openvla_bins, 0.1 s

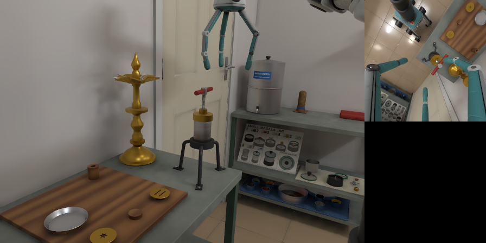R 123 -159 804, -2 96 27, -90 -14 42, 112, tips 0 -62 199, 54 32 200, -54 31 199. Camera 400, 2 -96 -27

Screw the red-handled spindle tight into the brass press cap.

done
